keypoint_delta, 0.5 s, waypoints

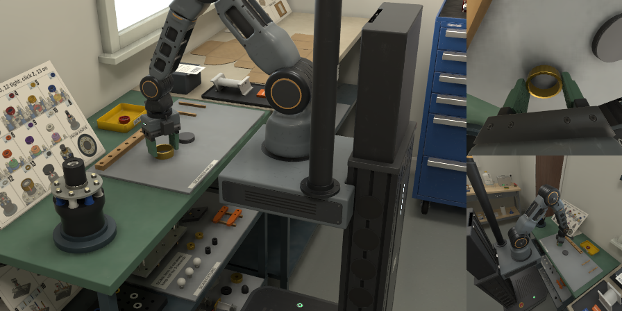R -220 770 1498, 1 100 -1, 82 0 58, 58. Base. Camera 1626, -1 47 88, 100 3 0

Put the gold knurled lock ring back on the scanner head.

R486402465517500502483500501 B500500500
